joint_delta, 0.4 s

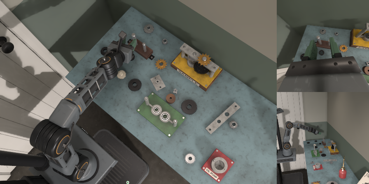R joints -13 8 109 -112 -2 -73, 603 137 225, 85 24 -47, 30 -95 6, 39. Torso joints 429. Base. Camera 286 -322 1251, 16 26 -95, 65 -76 -10

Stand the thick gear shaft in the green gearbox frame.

R531598400389333543500 B500500500
